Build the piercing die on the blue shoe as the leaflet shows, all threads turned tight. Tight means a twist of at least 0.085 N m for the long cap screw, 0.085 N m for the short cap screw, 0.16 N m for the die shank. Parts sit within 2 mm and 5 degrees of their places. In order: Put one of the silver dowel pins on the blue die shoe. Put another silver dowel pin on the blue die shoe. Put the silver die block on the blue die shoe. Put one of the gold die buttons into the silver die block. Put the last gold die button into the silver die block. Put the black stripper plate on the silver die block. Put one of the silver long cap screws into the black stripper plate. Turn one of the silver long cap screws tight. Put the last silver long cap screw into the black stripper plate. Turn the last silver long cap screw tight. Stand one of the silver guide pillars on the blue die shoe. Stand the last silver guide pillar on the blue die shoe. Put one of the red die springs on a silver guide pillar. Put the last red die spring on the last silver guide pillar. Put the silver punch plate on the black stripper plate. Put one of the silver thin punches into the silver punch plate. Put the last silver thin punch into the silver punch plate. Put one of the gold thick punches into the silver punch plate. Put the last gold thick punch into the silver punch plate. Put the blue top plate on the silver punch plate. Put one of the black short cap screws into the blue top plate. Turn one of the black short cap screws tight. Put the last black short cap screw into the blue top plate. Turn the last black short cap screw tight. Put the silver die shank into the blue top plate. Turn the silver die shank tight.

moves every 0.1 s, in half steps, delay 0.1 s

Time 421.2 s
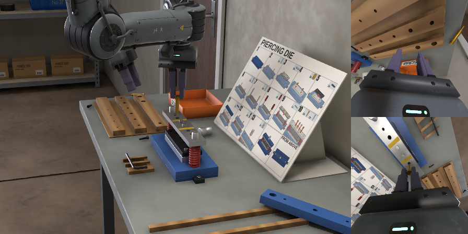C521 R507613582500600500401500513013e466555511 L473635671535593490525500597041e409505686

L491518609508484539500
L492516592504486534500e557520494
L492512575504488529500
L495510556503492521500
L497508535501494516500
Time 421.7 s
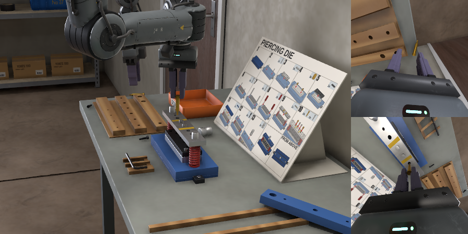C521 R507613582500600500401500513013e466555511 L471638697506600500512500599041e421509685

L499504520
hold
L499502501501500501500
hold
hold
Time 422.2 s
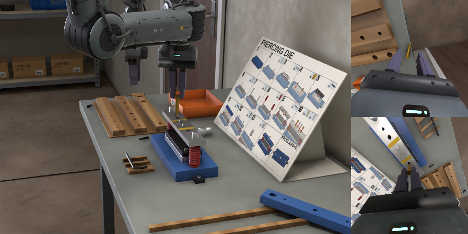C521 R507613582500600500401500513013e466555511 L470639701500600500510500600041e426511683

hold
R501506499
R504512499
R504512499
R501508499
R500506500
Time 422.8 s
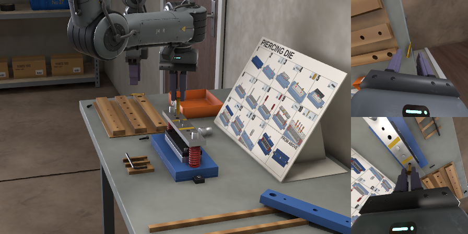C521 R508614582500600500401500513013e468555510 L470639700500600500510500600041e426511683

R500506500
hold
hold
hold
R500514500
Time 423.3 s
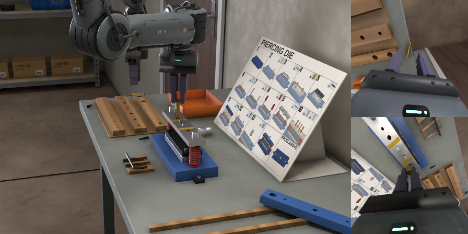C521 R508616582500600500401500513013e469555509 L470639701500600500510500600041e426511683

R499528501
R500536500
R500536500
R500532500
R500524500
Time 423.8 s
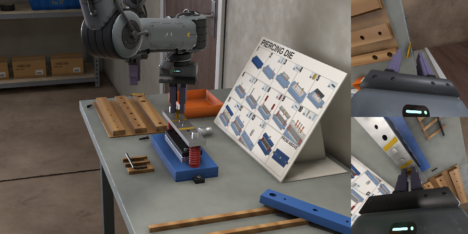C521 R507624582500600499401500513013e475555506 L470639701500600500510500600041e426511683

R501516499
R501510499
hold
hold
R500500500500500500510
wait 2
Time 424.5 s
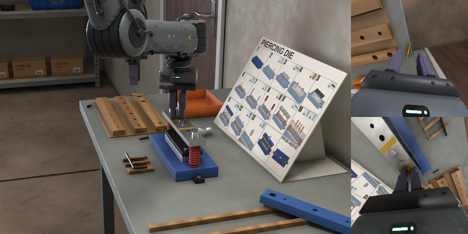C521 R508627582500600500401500513013e477554505 L470639701500600500510500600041e426512683

hold
R500498500 L500500500500500500483
R500486497
R502474490500502500503 L500502500
R508472468500508500500 L499514499
